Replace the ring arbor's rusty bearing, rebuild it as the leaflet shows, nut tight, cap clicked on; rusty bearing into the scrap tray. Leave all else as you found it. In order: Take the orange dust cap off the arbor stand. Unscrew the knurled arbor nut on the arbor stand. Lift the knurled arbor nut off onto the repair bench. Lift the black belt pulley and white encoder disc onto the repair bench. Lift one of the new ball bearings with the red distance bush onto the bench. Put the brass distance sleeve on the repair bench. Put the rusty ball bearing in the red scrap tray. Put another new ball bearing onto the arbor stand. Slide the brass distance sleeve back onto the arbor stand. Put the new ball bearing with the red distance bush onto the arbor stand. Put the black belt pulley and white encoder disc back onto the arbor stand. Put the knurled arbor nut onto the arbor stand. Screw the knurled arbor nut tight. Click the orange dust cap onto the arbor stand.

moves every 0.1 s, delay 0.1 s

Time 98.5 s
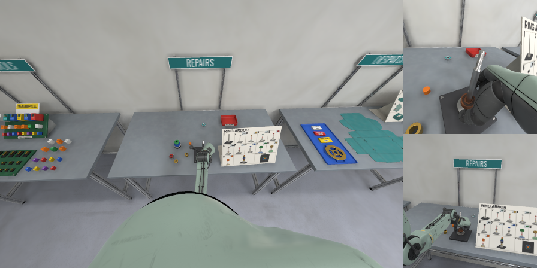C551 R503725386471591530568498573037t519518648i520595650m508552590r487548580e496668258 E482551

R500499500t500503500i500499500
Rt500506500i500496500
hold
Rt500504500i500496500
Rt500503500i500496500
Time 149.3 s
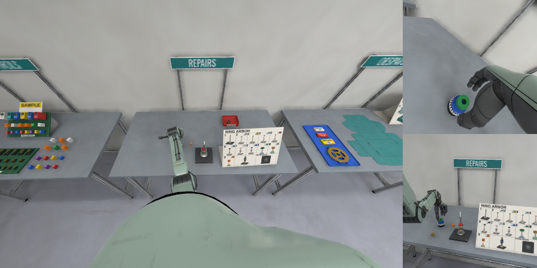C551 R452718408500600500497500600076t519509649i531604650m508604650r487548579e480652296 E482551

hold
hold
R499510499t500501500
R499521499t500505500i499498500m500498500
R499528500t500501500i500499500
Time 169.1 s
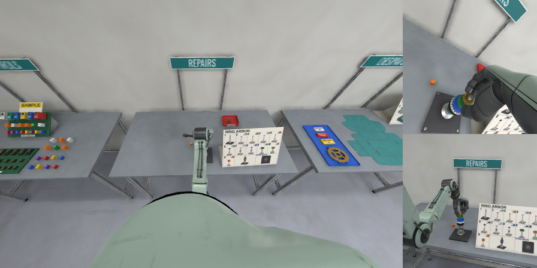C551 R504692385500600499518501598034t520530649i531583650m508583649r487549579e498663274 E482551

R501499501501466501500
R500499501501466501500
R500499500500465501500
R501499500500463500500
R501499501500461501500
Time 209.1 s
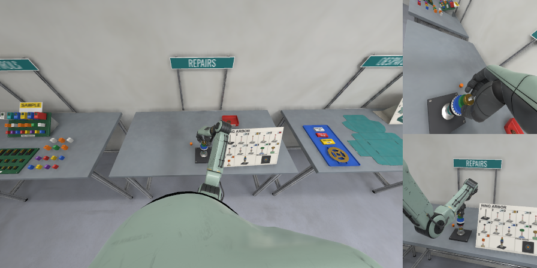C551 R504694385501600500415501553034t520530649i531583650m508583650r487548580e509654292 E482551

R501498500500458501500t500504500i500494500m500494500
R500498500500468501500t500504500i500494500
R499498500499485500500t500504500i500493500m500494500
R500499500499496500500t500499500i500494500m500494500
Ri499493500m500499500
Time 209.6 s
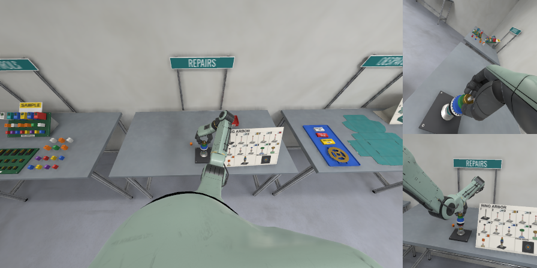C551 R504693385500600500400500510023t520533649i531575651m508577650r487548580e512645304 E482551

Rt500504499i499497499m500498499
Rt500511498i499496498m500496498r500501498
R501500500t501516496i499495497m500493497r500500496
R501500500500509500500t501517495i499492497m499492496
R500500500500524500500t501517495i498491497m499491496r500500497
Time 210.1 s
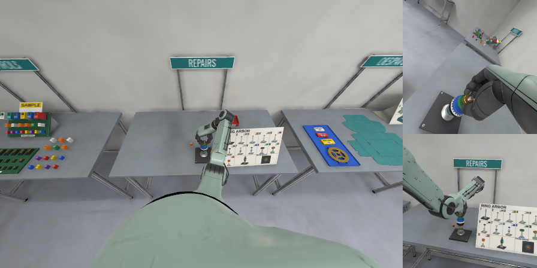C551 R504693385500600500401500515021t520535648i531573650m508576650r487548576e512646303 E482551

R500500500500533500500r500500497
R500499500500536500500t502518495i498490497m500491496r500500497
R500499500501537499500t502520494i498489496m500489496r500501497
R500500500501537499500t503523493i498487496m500488495r500501497
R500499500501536500500t503524492r500501497
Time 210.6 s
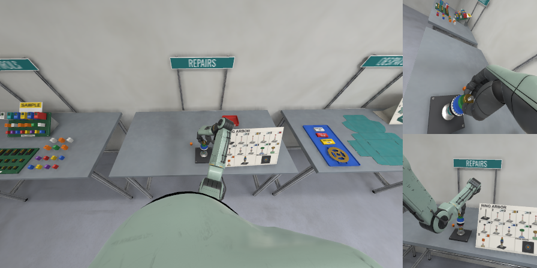C551 R504693385500600499432500574020t519535648i531573650m508575650r487549572e507658286 E482551

R500499500500536500500r500501497
R500500500500536500500r500501497
R500499500501536499500
R501499500500535499500t507524493m499487495r500502499
R501499500500534500500
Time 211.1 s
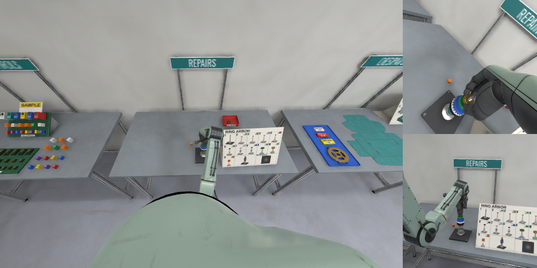C551 R504693385500600500487500599019t514536648i532571650m509576650r487551568e500663275 E482551

R502499500500530499500t511523493m499486494
R502499500500517499500
R502499499t513524493
hold
Rt515524492m498485493
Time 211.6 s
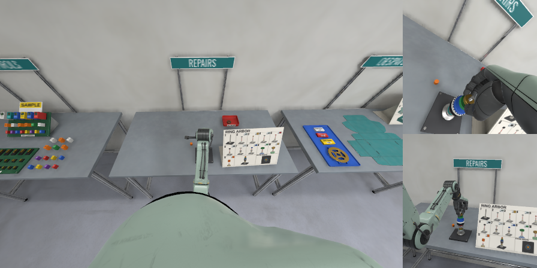C551 R504693385500600500520500598018t513536648i532570650m509577650r487552568e497664273 E482551

R502499499500505500500
R502499499500518500500t516524492
R502499499499530500500
R503499499499536499500t516524492
R504500498499538499500t507522493m499482493
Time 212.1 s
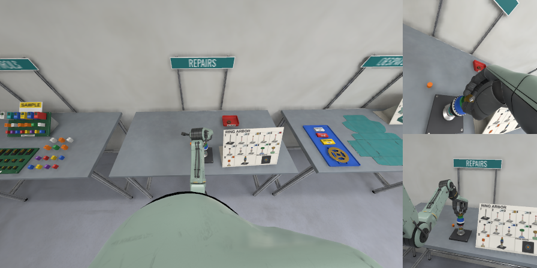C551 R503693385500600501554500584012t528542647i531567649m508578650r487552568e495663275 E482551

R505499496499539500500t498517495i498492497m499479492
R506499494499540500500t492512496m499483494
R504500493498538500500t492514495m499485495
R503500492498524499500t493518493m499484494
Rt493515494i499495498m499482493
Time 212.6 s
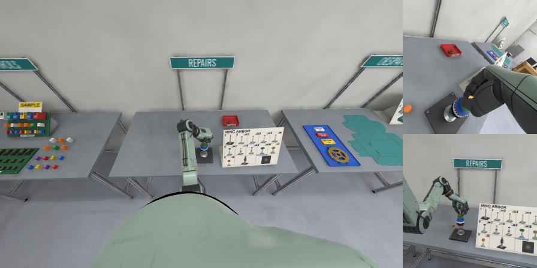C551 R504693386500600502593499536003t529547646i530562647m508577651r487552568e489657286 E482551

hold
hold
R503501490t494514495i499496499
Rt493506497i500502500m499488495r500498502
Rt491492501i501514502m499499497r500497508
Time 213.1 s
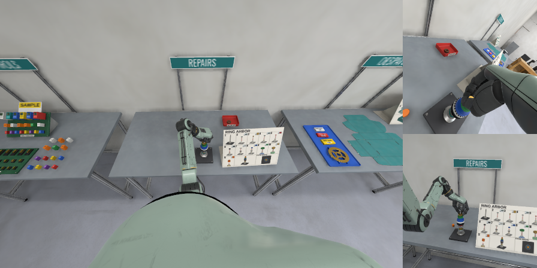C551 R504693386501600502594499535003t529547646i530561647m509577651r487552568e489657287 E482551

Rt491482503i502520503m500506499r500498507
R502501490498501501500t490481503i501521503m500507499r500498508
R501501492498501501500t487482502i500512501m500507500r500499506
Ri499504500m500503500
Rt499499500
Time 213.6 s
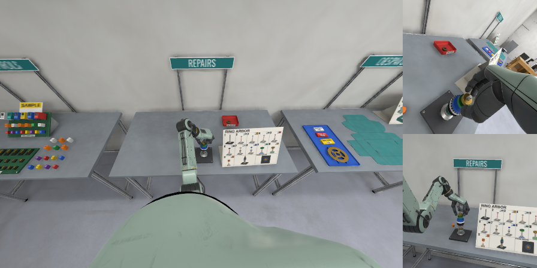C551 R504693385500600501594500534040t518525649i531584650m508585650r487548579e488657289 E482551

Rt502503500m500499500
hold
hold
hold
R500500500
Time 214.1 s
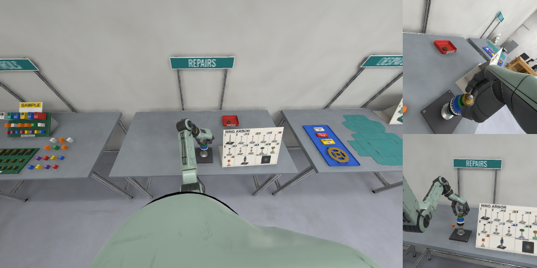C551 R504693385500600500594500534037t519528649i531584650m508584650r487548580e488657288 E482551

hold
hold
R500487500t500499500i500501500m500501500
R500474500
R499471501500499500500
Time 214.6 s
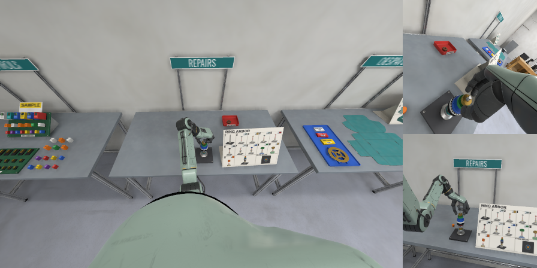C551 R504687385500600500594500534038t519528649i531585650m508585650r487548580e488657289 E482551

R497478503500497500500
R491495510500493500500
R485512516499488500500
R482526519499485500500
R479534522500483500500
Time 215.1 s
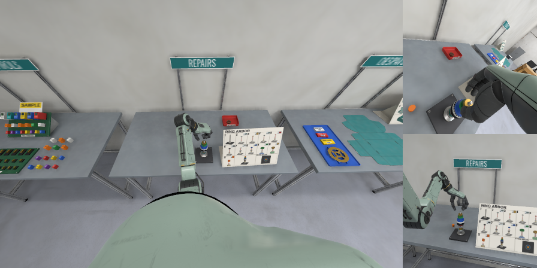C551 R497690392500600499586500552039t519527649i531585650m508585650r487548580e487655292 E482551

R478538522501482500500
R478539522501482500500
R479540522501482501500
R479539523501482501500
R479538521502483501500
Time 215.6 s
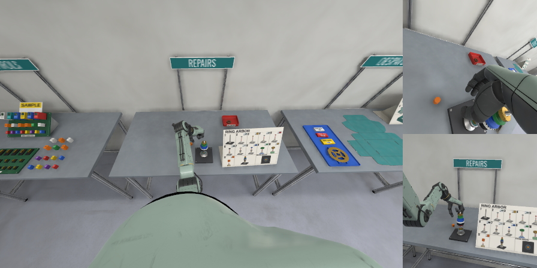C551 R486711405501600498564501577039t519527649i531585650m508585650r487548580e485653294 E482551

R480537520502484501500
R483535516501487501500
R487531514501489501500
R491526509502493501500
R495520504502496500500
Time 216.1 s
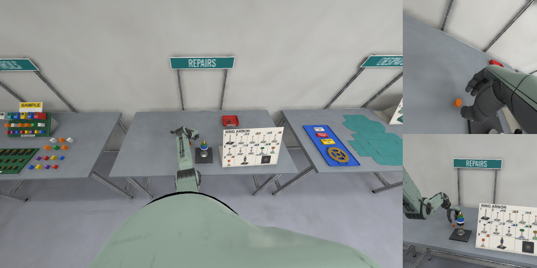C551 R478728412500600499547501588039t519527649i531585650m508585650r487548580e484648302 E482551

R498511501501498500500
R500504500
hold
hold
hold
R498510499
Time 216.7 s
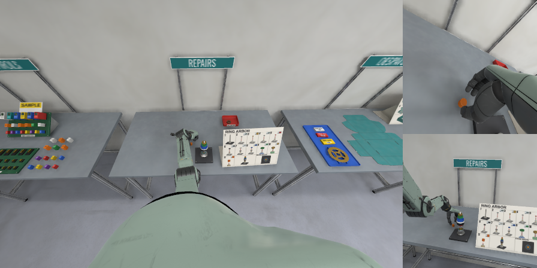C551 R478730412500600500546500589039t519527649i531585650m508585650r487548580e483648303 E482551

R497518498t501507499i500497499m500497499r500500499
R498515498t500502500i500499500m500499500r500500499
R499507500t500503500i500499500m500499500
R500503500t501511498i499495499m500495499r500500498
Rt500499500i500499500m500499500r500500501
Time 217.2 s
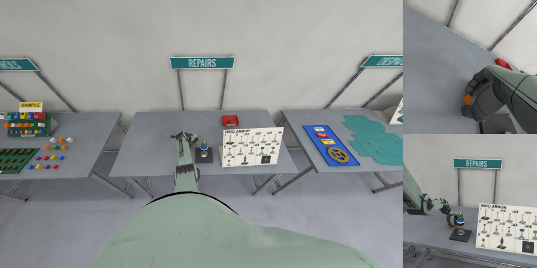C551 R477736412500600500546500589031t520533648i530582649m508582649r487548579e483645305 E482551

Rt500506499i500497500m500497500r500500499
Rt499494501i501502501m500502501r500500501
Rt500498501i500500501m500500501r500500501
Rt500501501i500497500m500497500
Ri500495500m500495500
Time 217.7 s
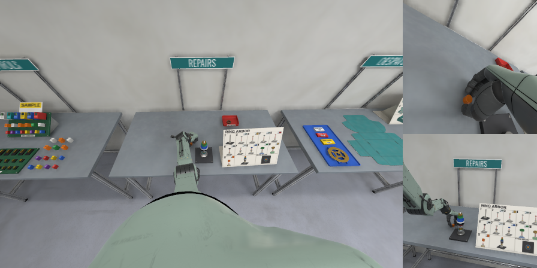C551 R477736412500600500546500589029t520533649i531581650m508581650r487548580e483646305 E482551

Rt500505500i500494500m500495500
Rt500505500i500495500m500495500
Ri500495500m500495500
Rt500504500i500494500m500495500
Rt499500500i500494500m500498500
